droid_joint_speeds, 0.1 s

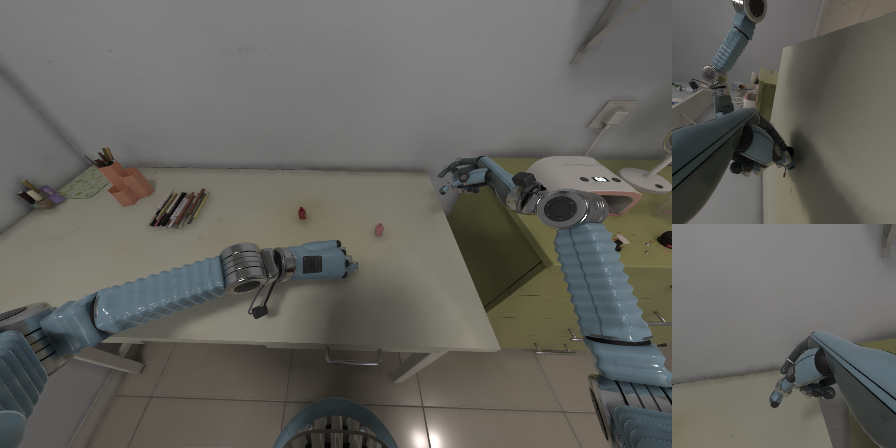R joints 21 41 11 103 62 -51 36, 626 -263 157, 19 75 -64, 98 -18 9, 19, tips 17 59 128, 16 118 127, 7 70 82, -9 63 72, -20 61 62. L joints 34 56 -50 125 40 -32 -34, 462 10 22, 64 2 -77, -3 100 0, 0, tips 18 -78 126, 17 -105 127, 6 -69 80, -9 -62 67, -20 -61 58. Torso joints 305. Camera 154 2 509, 67 2 -74, 3 -100 0

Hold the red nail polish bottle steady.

[0.00, 0.00, 0.00, 0.00, 0.00, 0.00, 0.00, 0.83, 0.000, 0.000, 0.000, 0.000, 0.000, 0.000, 0.000, 0.000, 0.000, 0.000, 0.000, 0.000, 0.000, 0.000, 0.000, -0.06, -0.01, 0.34, 0.09, 0.20, -0.12, 0.50, 1.00, 0.000, 0.000, 0.000, 0.000, 0.000, 0.000, 0.000, 0.000, 0.000, -0.004, 0.000, -0.011, 0.000, 0.000, 0.000, 0.000]
